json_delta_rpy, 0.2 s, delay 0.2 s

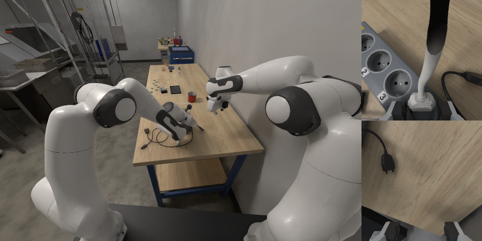R 662 -202 162, -7 -6 -100, 68 -73 0, 58. L 661 13 62, 53 -36 -77, -56 -83 0, 44. Camera -79 5 666, 78 5 -63, 7 -100 0

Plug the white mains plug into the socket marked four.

{"right": {"position": {"x": -0.1, "y": 0.4, "z": 0.0}}, "left": {"position": {"x": 7.4, "y": -4.6, "z": 5.6}, "rotation": {"roll": 2.5, "pitch": 4.4, "yaw": 0.1}}}
